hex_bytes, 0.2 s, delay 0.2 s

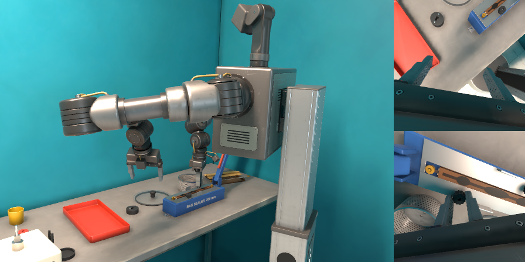R 30 567 1563, 0 100 0, -22 0 -98, 24. L -171 426 1224, 5 90 43, 99 0 -13, 97. Base. Camera 656, 1 20 98, 100 -4 0

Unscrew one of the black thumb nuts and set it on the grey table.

800800800800800800FFF8008008008008008001E4800800800
